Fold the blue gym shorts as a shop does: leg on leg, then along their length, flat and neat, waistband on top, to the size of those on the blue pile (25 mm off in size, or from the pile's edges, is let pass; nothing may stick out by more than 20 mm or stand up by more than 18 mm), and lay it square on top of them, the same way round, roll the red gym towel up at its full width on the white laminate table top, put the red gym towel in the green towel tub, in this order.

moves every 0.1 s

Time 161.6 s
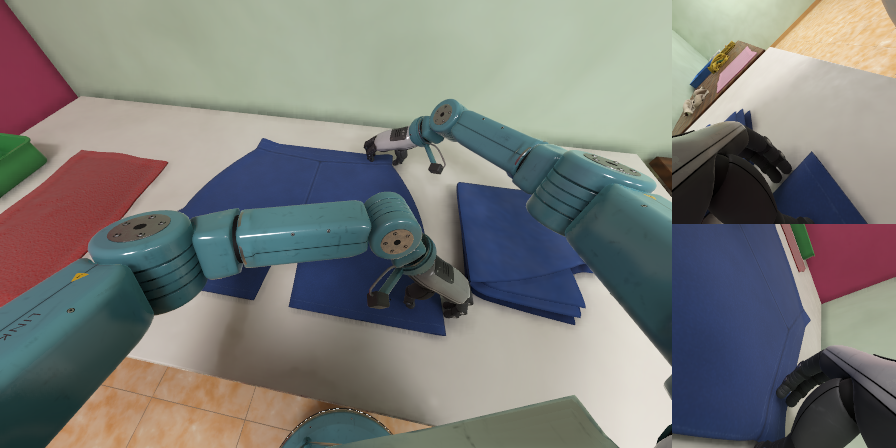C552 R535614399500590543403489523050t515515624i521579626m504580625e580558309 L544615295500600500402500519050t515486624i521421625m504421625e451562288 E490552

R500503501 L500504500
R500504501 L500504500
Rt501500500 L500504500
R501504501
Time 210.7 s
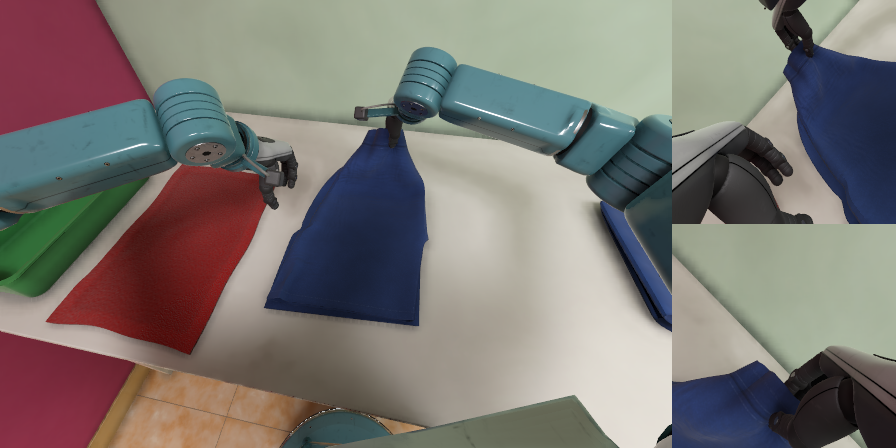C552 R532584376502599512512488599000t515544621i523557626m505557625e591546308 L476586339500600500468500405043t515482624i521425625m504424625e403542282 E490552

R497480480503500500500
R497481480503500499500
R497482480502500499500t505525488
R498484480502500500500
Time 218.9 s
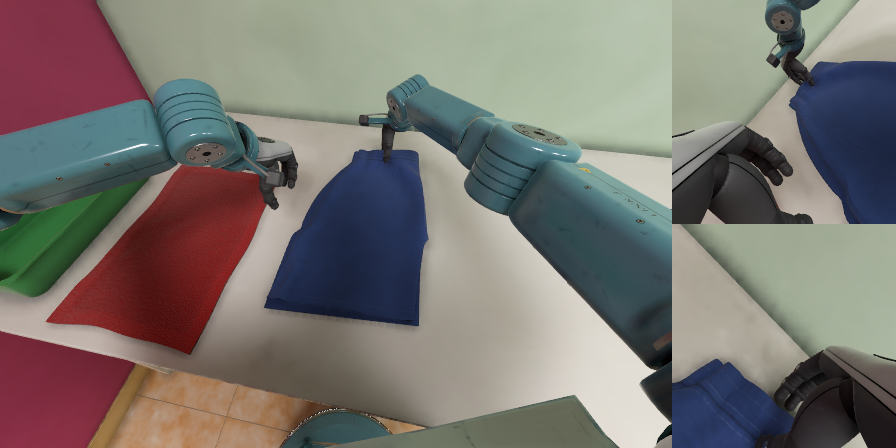C552 R537612404500600497512503599039t515520624i521574625m504574625e556550313 L476586339500600500468500405043t515482624i521425625m504424625e403543282 E490552

R504489497504499500500i500499500m500499500
R505486494503499500500i500499500
R507483492503499499500t500501500m500501500
R506481490503499499500m500499500
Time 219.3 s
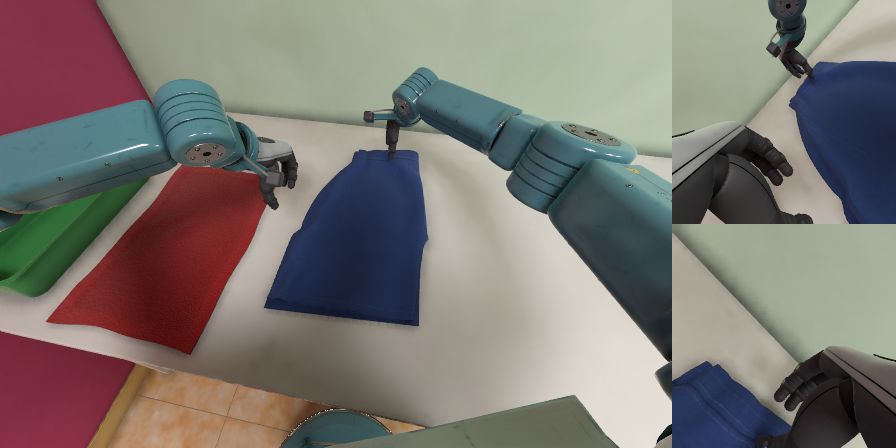C552 R539605402501600502511498599038t515520624i521573625m504574625e570550313 L476586339500600500468500405043t515482624i521425625m504424625e403543282 E490552

R507481488503499500500m500501500
R508483487503498500500t500504500i500497500m500498500
R508485487503498499500t500501500i500499500
R507489486501498500500
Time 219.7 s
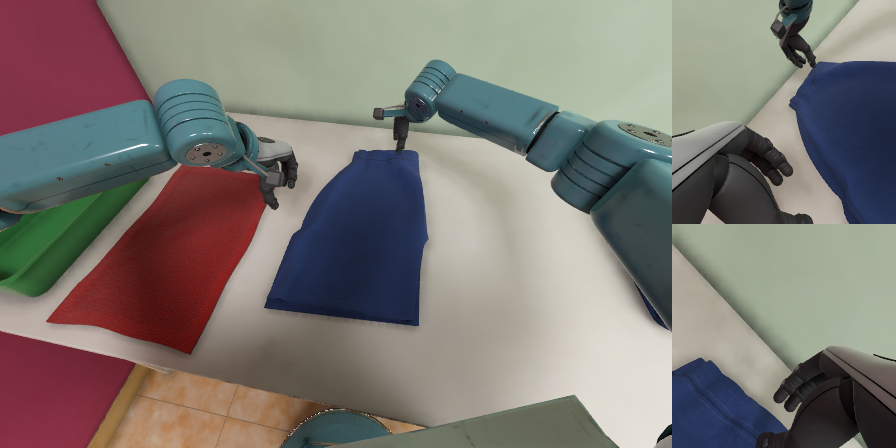C552 R542598396501600507508493599035t515522624i521572625m504572625e583549311 L476586339500600500468500405043t515482624i521425625m504424625e403543282 E490552

R507491485499498500500e520493495
R509492483497498500500
R509492480497498501500
R509494477497498501500
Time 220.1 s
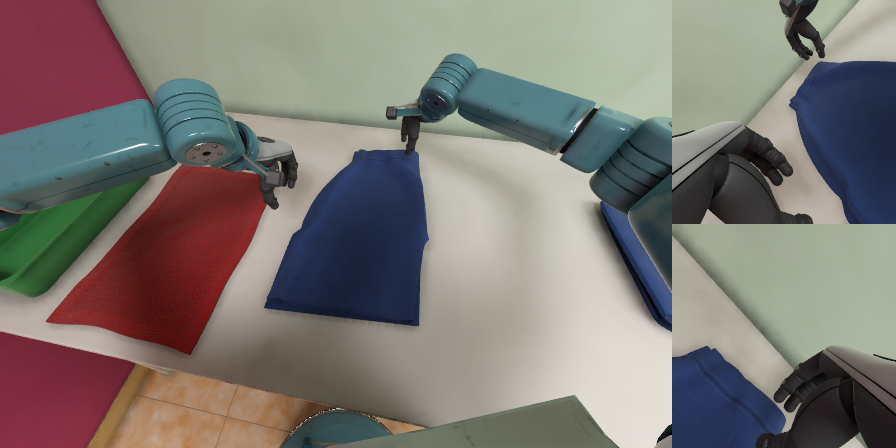C552 R546595388500600504505496600035t515522624i521572625m504572625e592546308 L476586339500600500468500405043t515482624i521425625m504424625e403542282 E490552

R509495476497497501500t500501500i500499500
R510496474497497500500m500499500
R509498475497498500500
R506499484
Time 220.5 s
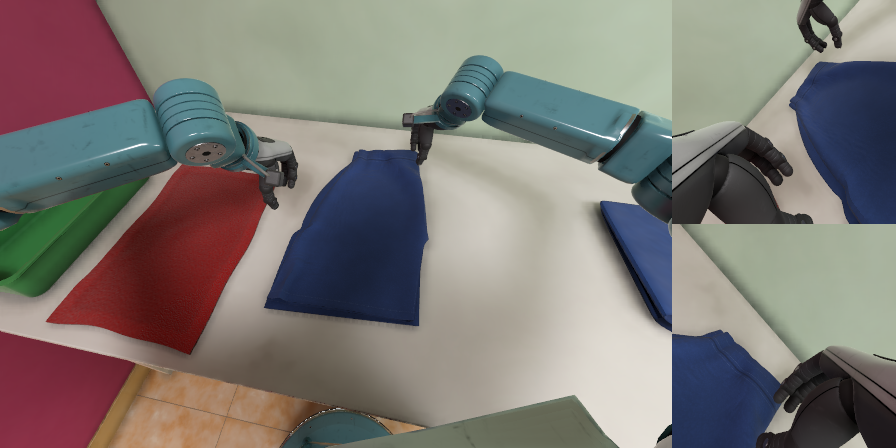C552 R550594378500600501502499600034t515522625i521571625m504571625e602546303 L476586339500600500468500405043t515482624i521425625m504424625e403542282 E490552

hold
hold
R499500500
B500500499
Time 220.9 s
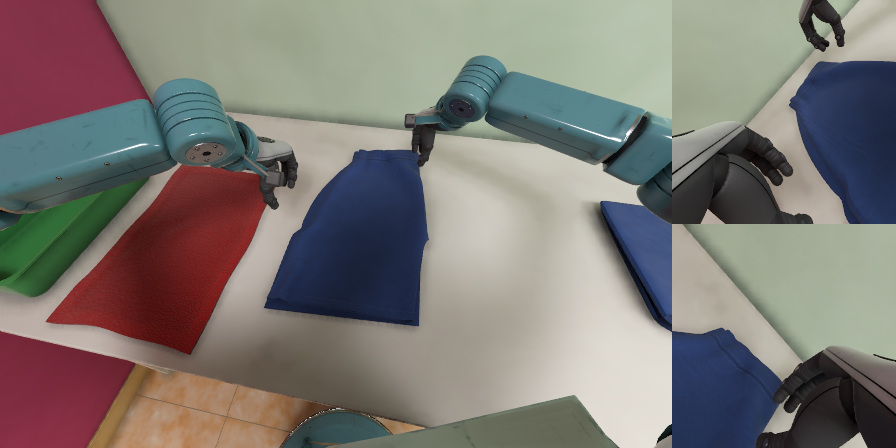C552 R550593377500600500502500600034t515522625i521571625m504571625e603545302 L476586339500600500468500405043t515482624i521425625m504424625e403542282 E490552

B499504490
B498510474
B497516456
B496520444
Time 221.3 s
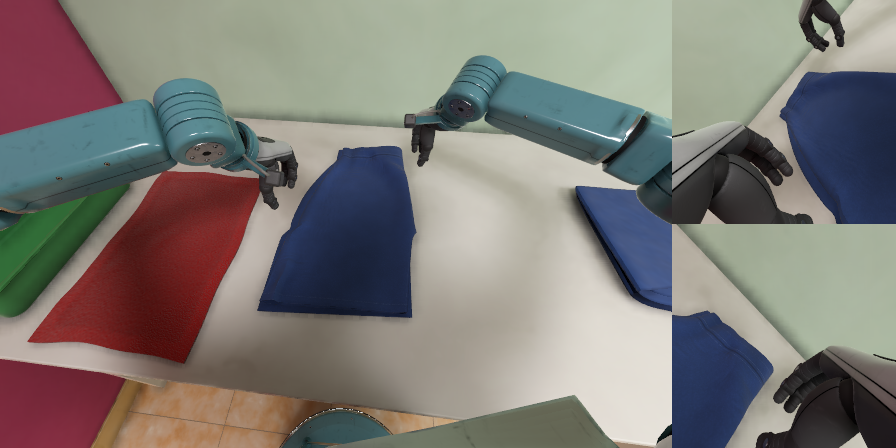C552 R550593377500600500502500600034t515522625i521571625m504571625e603545302 L476586339500600500468500405043t515482624i521425625m504424625e403542282 E490552

B496522439
B496522441
B496519449
B497514462
